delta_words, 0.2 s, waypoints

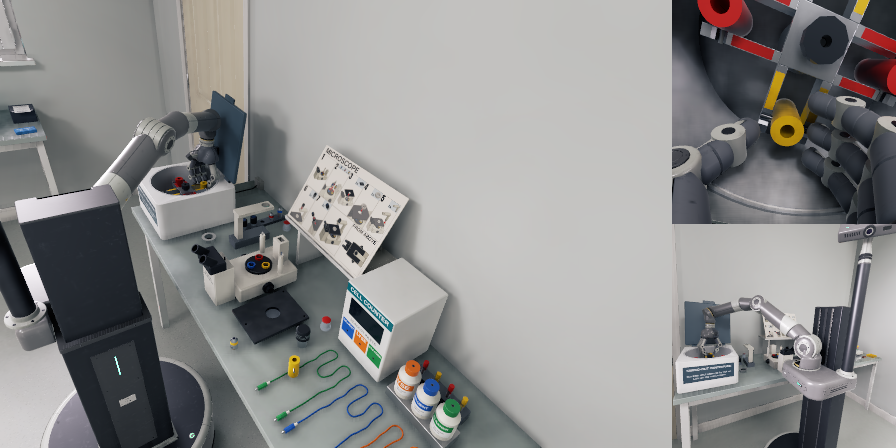R -479 911 1588, -10 99 -5, -81 -5 58, 44, tips 0 -35 176, 30 30 178, 0 32 178, -30 30 178. Base. Camera 1844, 7 56 83, 99 -12 0

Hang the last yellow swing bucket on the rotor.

R up 2 near 1 close 2t500501500i500501500m500499500r500501500 B500500500
